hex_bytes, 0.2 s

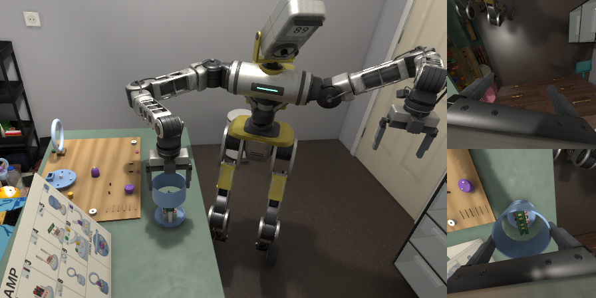R -110 661 758, 0 100 0, 98 0 21, 103. L 537 466 753, 0 100 0, 98 0 -22, 110. Base. Camera 798, 5 56 83, 100 -9 0

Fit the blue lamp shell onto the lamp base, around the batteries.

80880A83180080080027A800800800800800800000800800800
